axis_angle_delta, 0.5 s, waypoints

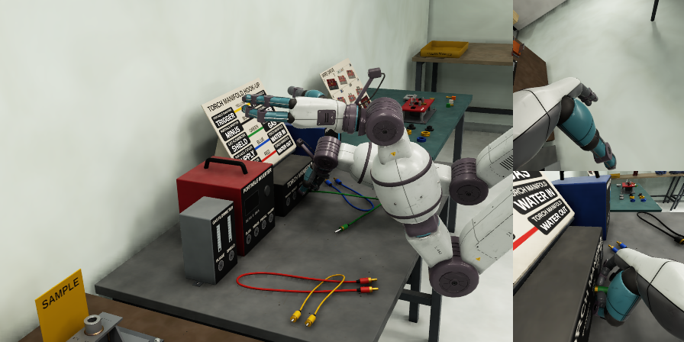R 888 -252 34, 53 11 -84, -8 -98 -18, 0, tips 22 42 131, 31 71 135, 9 56 78. L 690 376 549, 95 -31 10, -31 -95 -2, 119, tips 21 14 152, 30 -130 154, 6 -130 154. Base. Camera 113 1555 881, 44 -82 -36, -89 -45 -4

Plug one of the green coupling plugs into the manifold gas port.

right position: -0.1 0.0 0.0; rotation: -0.18 0.11 0.98 0.5; gripper: 0.0; thumb: 0.0 -0.1 0.0; index: 0.0 0.0 0.0; middle: 0.0 0.0 0.0
left position: 0.3 0.0 -0.2; rotation: 0.03 1.00 -0.07 0.1; thumb: 0.0 0.0 0.0; index: 0.0 0.0 0.0; middle: 0.0 0.0 0.0
base: 0.1 0.0 0.0
